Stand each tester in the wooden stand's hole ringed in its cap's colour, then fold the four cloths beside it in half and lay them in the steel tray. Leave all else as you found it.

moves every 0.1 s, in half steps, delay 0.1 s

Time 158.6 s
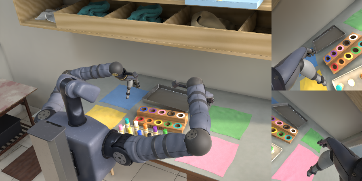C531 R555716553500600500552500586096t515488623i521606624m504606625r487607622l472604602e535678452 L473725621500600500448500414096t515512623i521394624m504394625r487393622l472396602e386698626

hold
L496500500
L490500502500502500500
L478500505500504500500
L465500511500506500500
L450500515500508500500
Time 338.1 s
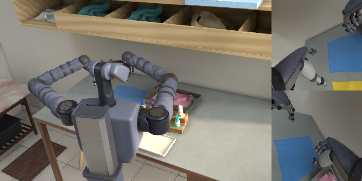C531 R461738689497600503489497599020t515529624i521564625m504564625r487565622l472567609e525708611 L413738690504600503483504401096t515512623i524394624m506394625r490461569l479461562e339704622

Rt500497501i501505502m500502501r500499500 Ll500500498
Rt500485502i501518503m500512502r501491495l501496499 Lr500499499
Rt500471501i502528501m501526502r502477477l505480489 Lr500499499
Rt500466498i502534497m502531501r502475456l508471470
Rt500472496m502530498r502485456l506477460
Rt500484497r501497472l501493466
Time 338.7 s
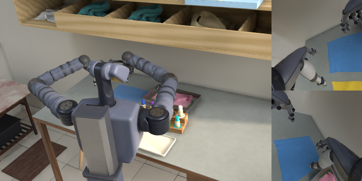C531 R461738689497600503489497599072t515503626i523592627m505588628r489542597l477546596e525708611 L413738690504600503483504401096t515512623i524394624m507394625r490460567l479461560e339704622

Ri500504499l500500482
Rr500500497l500502493
Ri500501500r500501496l500500496
Rt500511502i500489501m500493500 Lt500487502i500510501m500506500
R503502499t500512501i500485501m500488500l500500498 L501500503t500482502i500516501m500512500
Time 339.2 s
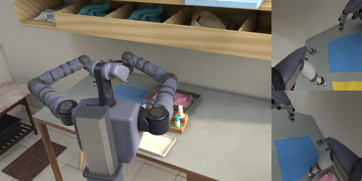C531 R461738689497600503489497599096t515487623i523606624m506606625r490539568l479539561e525708611 L413738690504600503483504401096t515512623i524394624m507394625r490460567l479461559e339704622

R507504499500504500500t500511501i500487500m500488500 L502504505500502500500t500484501i500514501m500512500
R512508499500508500500t500508500i500489500m500488500 L504508511499506502500t500488500i500512500m500512500
R514512498500510500500t500506500i500488500m500488500 L504510515499508502500t500488500i500512500m500512500
R519514497500514500500t500505500i500487500m500488500 L509514519499512502500t500487500i500511500m500512500
R522518495499518497500t500506500i500489500m500488500 L511518525501514503500t500494500i500510500m500512500
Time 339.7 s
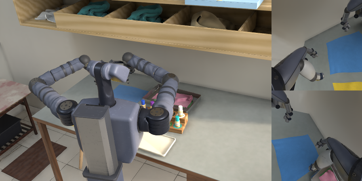C531 R463740689497600503494497600069t515503625i523585625m506588625r490540566l479539560e526709611 L414740692503600502480503402062t515491624i524416626m506411625r490460567l479461559e340704623

R525522494499520497500t500509500i500495500m500493500 L516520529501516503500t500497500i500505500m500507500
R525524494498522499500t500510500i500497500m500495500 L518524532500518500500t500498500i500503500m500505500
R527524494498524499500t500510500m500496500 L523526537500522500500t500497500m500504500
R526526492499526497500t501504499i500496499m500496499 L524526539501522503500t500497499i500504499m500503499r500500499
R524528491499526497500i501500500m500498500 L524526539501522503500t500499500i500501500m500502500
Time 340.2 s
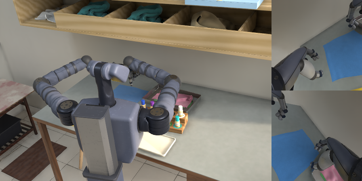C531 R470746687499600503514498599045t515515625i523575625m506576625r490540566l479539560e529711610 L418746701502600502463502407043t515482625i524425626m506424625r490460567l479461559e345707628

R521528492498524499500t500504500i500498500m500498500 L528528536500522500500
R517530492498524499500t501515498i500494499m500494498r500501498l500500498 L528530535500522500500
R512536492498524499500t500501500i499500500m501500500r500501500l501500500 L527536532500520500500e533510519
R509544495498518499500t500498500i500503500l500500501 L524542526500518500500
R507550499500512500500m500504501l500500501e498520499 L518550519502512501500
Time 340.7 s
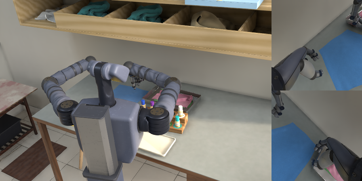C531 R475755685501600501537499593030t516526623i523569625m506570624r490540565l479539559e529715610 L426754711501600501445501417040t515481624i524426626m506426625r490460566l479461559e355710634

R506556501e501524498 L510556511502506501500
R504556500e501528498 L507558503
R503552499e501522498 L502552501
R500542500e499522497 L500542500
R500532500e499520497 L498534499
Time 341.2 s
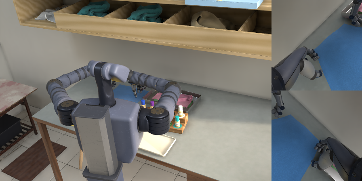C531 R477769685501600501542499591040t515520624i523574625m506574625r490541566l479539560e529722610 L429769714500600501440501420040t515481624i524426626m506426625r490460566l479461559e359716636

R498526499e498510499 L501524498
R500516500e501506498 L501516498
R500508500 L500508500
L500502500
hold
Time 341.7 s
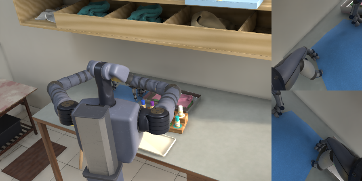C531 R476775685501600501542499591040t515520624i524574625m506574625r490541566l479539560e528725609 L428775714500600501440501420040t515481624i524426626m506426625r490460566l479461559e359719636

hold
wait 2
R501502498 L500502500
R501506498501500498500 L500508500
R500510500503500499500 L500510500
R500510500 L500510500
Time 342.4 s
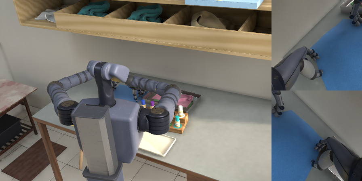C531 R477776685501600502542498591040t515520624i524574625m506574625r490541566l479539560e528725609 L429776714500600501440501420040t515481624i524426626m506426625r490460566l479461559e359719636

R500508500 L500508500t500499500
L500510500
Rt500499501 Lt500499500
hold
R502508501
hold
Rt500498500
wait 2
Rt500504500i500496500m500496500 Lt500495500i500506500m500505500
hold
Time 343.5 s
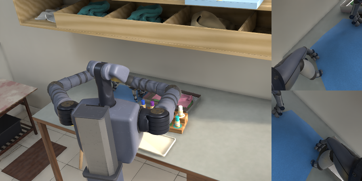C531 R476777685501600502542498591039t515520624i524574625m506574625r490541566l479539560e528726609 L429777714500600501440501420040t515481624i524426626m506426625r490460566l479461559e359719637

Rm500496500 Li500506500m500505500
Rt500504500i500496500m500496500 Lt500494500i500506500m500505500
Rt500504500m500496500 Li500506500m500505500
Rt500505500i500496500m500496500 Lt500499500i500506500m500505500
Rt500505500i500496500m500496500 Li500506500m500506500
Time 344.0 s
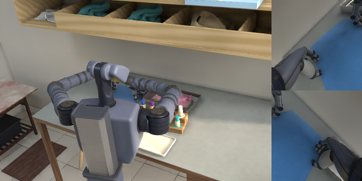C531 R476777685501600502542498591031t515522624i523568625m506567625r490541566l479539560e528726609 L429777714500600501440501420029t514480625i524436626m506435626r490460566l479461559e359719637

Rt500503500m500496500 Li500506500m500505500
Rt500501499i500496500m500496500 Li500506500m500506500
R503510503i500496500m500496500 Li500507500m500506500
Ri500496500m500496500 Li500507500m500506500
Rt500501500i500496500m500496500 L499512502i499507499m500506500
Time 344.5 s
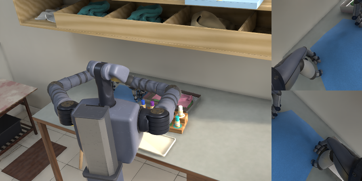C531 R476777685501600502542498591025t515521624i524562625m506561625r490541566l479539560e528726609 L429777714500600502440501420022t514481625i524445626m506443626r490460566l479461559e359719637

Ri500496500m500496500 Li499508498m500506500
Ri500496500m500496500 Lm500506499
Ri500496500m500495500 Lt501495499i500502499
Ri500496500m500495500 Lt502481497i498505498m499506497l500500499
Ri500496500m500495500 L499510502t503467491i496511495m498511493r500500497l501500498
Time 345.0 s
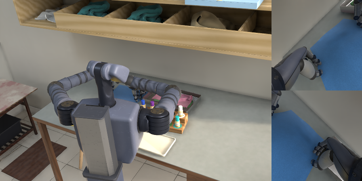C531 R476777685501600502542498591019t515521624i524556625m506555625r490541566l479539560e528726609 L429777714500600501440501420012t515480625i523455624m506451625r490460566l479461559e360719637

Ri500495500m500495500 Lt505456482i495515492m498516489l501500497
R501510503i500495500m500495500 Lt504466485i495513493m498514492r500500497
R501502503500500500500t500501500i500495500m500495500 L501502503t500500502i502496502m500495505r500500502l500500502
Rt500504500m500499499 Lt500499503m501494505
Rt501509499i499498499m500498498r500500499l500500499 Lt500497502
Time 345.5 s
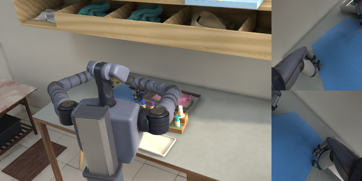C531 R476777685501600502542498591013t515521624i524550626m506548626r490541566l479539560e528726609 L429777714500600502440501420000t515465623i523455624m506458623r490460564l479461558e360720637

Ri499499499m500498499r500500497l500500497 Lt500493500
Rt500508499 Lt500492500
Rt500511498i500498499m500495498r500500497 Lt500492499
Rt502525492i498492496m499489494r500500497l501501498 Lt501483494i498505498m499506497r500500499l500500499
Rt504537484i495486493m497484490l501501498 Lt503469485i495513494m498513492r500500497l500500498
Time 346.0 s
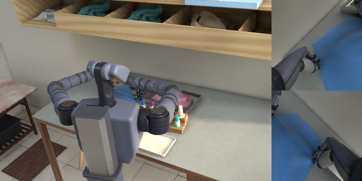C531 R476777685501600502542498591000t515529624i522543623m506545624r490541563l478539557e528726609 L429776714500600502440501420000t515462626i524452625m506453625r490460566l479461559e359719637

Rt505537483r500500497l501501498 Lt505460477i493518491m497518488l501500497
Rt505537483m498487491r500500497l500501498 L500506500r500500497
Rt505537483l500500498 Lt505464479r500500497l501499497
Rt505537483r499501497l500500498 Lr500500497
Rl500501498 Lr500500497l500500498
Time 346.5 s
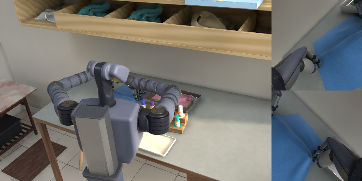C531 R476777685501600502542498591000t515532623i523543623m506542623r491541559l479540553e528726609 L429777714500600502440502420000t515457624i524454624m506456624r490460561l479461555e359720637

Rt505537482 Lr500500497l500500498
Rr500501499l500501499 Ll500500498
Lr500499498l500499498
Rr500502499
Ll500499499
Lr499499499l500499499
Ll500499499
Lr499499499
Lr500498499
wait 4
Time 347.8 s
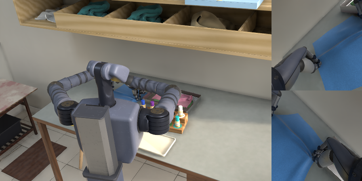C531 R476777685501600502542498591000t515533623i523544623m506543623r490543556l478542551e528726609 L429777714500600502440502420000t515457624i524454624m506456624r490457556l478458551e359720637

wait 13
L500500500t504470483i495512494m498510492r500500501l500500501
R502504501 L500496500t501492495i499496500m500492499r500500503
L499492502t500518501i500477502m501478502r500502508l501502505
L499492502t499527502i501474501m502472502r500502505l501502507
L502496501i500479500m501478502r500501503
L505498502t499514500i500489499m499487500r500500502l500501504
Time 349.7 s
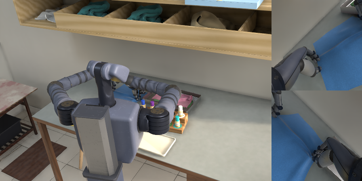C531 R476777685501600502542498591000t516533623i523544623m506543623r490543556l478542551e528726609 L429776714500600501440501420028t515474625i524431626m507432626r490459562l479461557e359719636

L507498503t500505499l500500502
L509500504497502501500r500500502
L511500505m500499500r500500502
L511500505
L511500505r500501501
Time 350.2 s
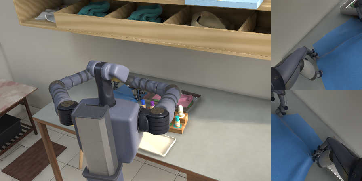C531 R476777685501600502542498591000t516533623i523544623m506543623r490543556l478542551e528726609 L431775715500600500439500421044t515483624i524424625m506424625r490459565l479461560e362719638

L511502505500502500500
L507502503
L504502502
L502504501
L502508501
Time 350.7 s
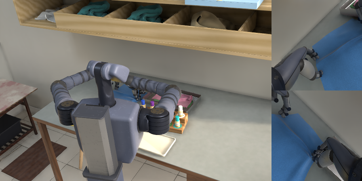C531 R476777685501600502542498591000t516533623i523544623m506543623r490543556l478542551e528726609 L433775716500600500438500421044t515483624i524424625m506424625r490460566l479461560e364719638

hold
hold
hold
L500504500
L500510500
L499514502
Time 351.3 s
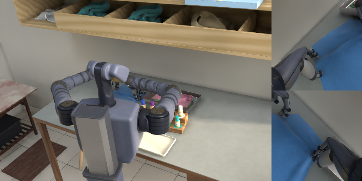C531 R476777685501600502542498591000t516533623i523544623m506543623r490543556l478542551e528726609 L433776716500600500438500421044t515483624i524424625m506424625r490460566l479461560e364720638

L500514500497500501500
L500514500497500501500i499499500
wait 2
Lt501499500
Lt501499501
L497512501t501498501i500498501m500499501
hold
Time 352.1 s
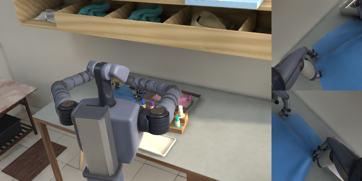C531 R476777685501600502542498591000t516533623i523544623m506543623r490543556l478542551e528726609 L433777716500600500438500421044t514483624i524425625m506424625r490460566l479461560e364720639

L500512500i500498500
Lm500499500
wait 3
Lt501499499
L499512502497500501500
Li501500500
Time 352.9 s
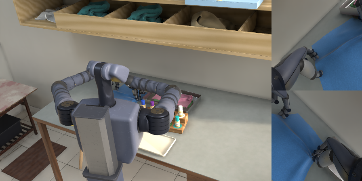C531 R476777685501600502542498591000t516533623i523544623m506543623r490543556l478542551e528726609 L433777716500600500438500421044t515483625i523423625m506424625r490460566l479461560e364720639

Lt501499500
L498512499
Lt500500501m501498501
Li500500501
Lt500501500m500498501
Lm500498501
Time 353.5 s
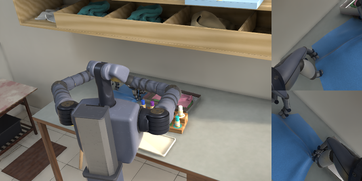C531 R476777685501600502542498591000t516533623i523544623m506543623r490543556l478542551e528726609 L433777716500600499438500421043t516482625i524424626m507424625r490460566l479461560e365720639

L500514500
Lt499497500i500504500m500502500
Lt499495500i500506500m500505500
Li500507500
Lt500495500m500505500
Lt500495500i500502499m500505500
Lm500505500
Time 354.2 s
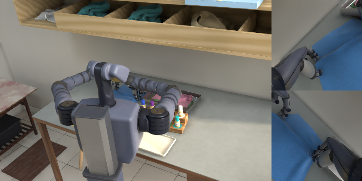C531 R476777685501600502542498591000t516533623i523544623m506543623r490543556l478542551e528726609 L433777716501600500438500421036t515478624i524426626m507429625r490460566l479461560e365720639

Lt500495500m500506500
Lt500495500m500506500
Lt501495500
Lt501493500m500506500
Lm500506499
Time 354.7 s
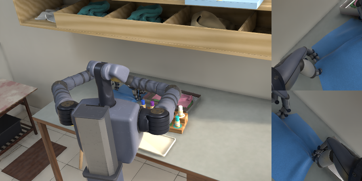C531 R476777685501600502542498591000t516533623i523544623m506543623r490543556l478542551e528726609 L433777716500600499438499421029t514475625i524428625m507435626r490460566l479461560e365720639

Lt501498499
L499512502m499506500
hold
Li500499500m500504500
L498512499t500499500m500505500
